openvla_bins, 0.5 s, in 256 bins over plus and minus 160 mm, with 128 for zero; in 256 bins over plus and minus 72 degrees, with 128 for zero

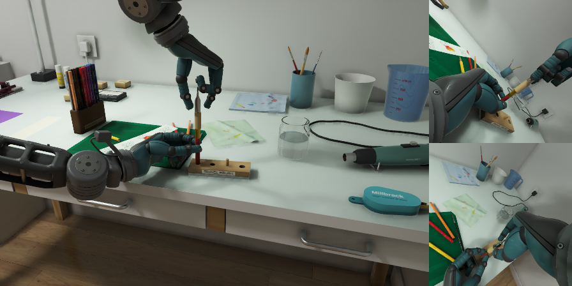R -31 -82 686, -5 93 37, 92 -10 37, 12, tips 16 28 124, 15 65 125, 7 44 73, -10 40 66. L -40 9 722, 100 3 0, -1 42 -91, 4, tips 16 -39 124, 22 -59 123, 5 -58 122, -10 -40 67. Base. Camera 372, 0 -90 -43

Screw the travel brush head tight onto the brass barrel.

126 128 128 128 30 83 29 128 128 128 128 128 128 128 127 128 128 128 128 128 128 128 128 128 128 0 128 128 128 128 128 128 128 128 128 128 128 128 128 128 128
